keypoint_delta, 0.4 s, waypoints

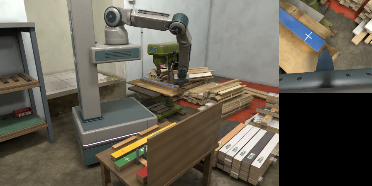R 313 478 1528, 5 80 60, 100 1 -9, 0. Base. Camera 831, 0 33 94, 100 1 0

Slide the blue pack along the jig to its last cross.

R466531537503503495511502493 B500500500
